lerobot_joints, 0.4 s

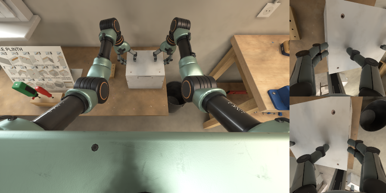R joints 47 -8 51 10 -96 97, 644 -94 180, 0 27 -96, 1 -96 -27, 46, tips 0 -31 145, 12 32 147, -12 32 147. L joints 46 -8 54 10 -97 98, 641 100 180, 1 -28 -96, 2 -96 28, 45, tips 0 31 146, 12 -31 147, -12 -31 147. Torso joints 794. Base. Camera 117 1 773, 42 0 -91, 1 -100 0
{"right_j1.pos": 47.2, "right_j2.pos": -8.5, "right_j3.pos": 51.2, "right_j4.pos": 10.0, "right_j5.pos": -96.4, "right_j6.pos": 96.8, "right_grip.pos": 36, "right_thumb_x.pos": 0.0, "right_thumb_y.pos": -30.6, "right_thumb_z.pos": 145.4, "right_index_x.pos": 11.5, "right_index_y.pos": 31.9, "right_index_z.pos": 146.6, "right_middle_x.pos": -11.5, "right_middle_y.pos": 32.1, "right_middle_z.pos": 146.8, "left_j1.pos": 45.7, "left_j2.pos": -7.9, "left_j3.pos": 53.9, "left_j4.pos": 10.4, "left_j5.pos": -97.2, "left_j6.pos": 98.5, "left_grip.pos": 36, "left_thumb_x.pos": 0.0, "left_thumb_y.pos": 31.1, "left_thumb_z.pos": 145.5, "left_index_x.pos": 11.5, "left_index_y.pos": -31.2, "left_index_z.pos": 146.5, "left_middle_x.pos": -11.5, "left_middle_y.pos": -31.3, "left_middle_z.pos": 146.7, "t1.pos": 794.2, "forward.pos": 0.0, "left.pos": 0.0, "turn_left.pos": 0.0}

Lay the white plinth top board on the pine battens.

{"right_j1.pos": 46.9, "right_j2.pos": -8.9, "right_j3.pos": 50.7, "right_j4.pos": 11.1, "right_j5.pos": -95.2, "right_j6.pos": 96.4, "right_grip.pos": 24, "right_thumb_x.pos": 0.0, "right_thumb_y.pos": -30.7, "right_thumb_z.pos": 145.4, "right_index_x.pos": 11.5, "right_index_y.pos": 11.6, "right_index_z.pos": 141.5, "right_middle_x.pos": -11.5, "right_middle_y.pos": 11.4, "right_middle_z.pos": 141.9, "left_j1.pos": 45.4, "left_j2.pos": -8.6, "left_j3.pos": 53.3, "left_j4.pos": 11.1, "left_j5.pos": -96.1, "left_j6.pos": 98.5, "left_grip.pos": 24, "left_thumb_x.pos": 0.0, "left_thumb_y.pos": 30.9, "left_thumb_z.pos": 145.9, "left_index_x.pos": 11.5, "left_index_y.pos": -14.1, "left_index_z.pos": 142.5, "left_middle_x.pos": -11.5, "left_middle_y.pos": -12.2, "left_middle_z.pos": 142.7, "t1.pos": 794.3, "forward.pos": 0.0, "left.pos": 0.0, "turn_left.pos": 0.0}
